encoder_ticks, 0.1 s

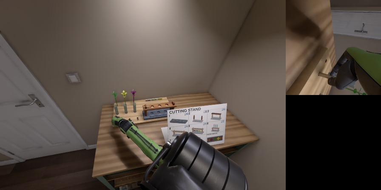R joints 6 15 85 -32 -56, 591 -331 66, 50 -67 -54, 76 64 -9, 0, tips 15 36 124, 16 55 126, 6 44 66, -10 41 58. Torso joints 857. Base. Head -49 40. Camera 106 -64 761, 51 -57 -64, -75 -66 0
2121,2218,3010,1688,1411,0,15,36,124,16,55,126,6,44,66,-10,41,58,857,0,0,2048,1495,2505

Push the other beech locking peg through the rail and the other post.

2120,2221,3027,1671,1414,0,16,46,121,18,44,122,6,44,63,-10,42,57,857,0,0,2048,1495,2505
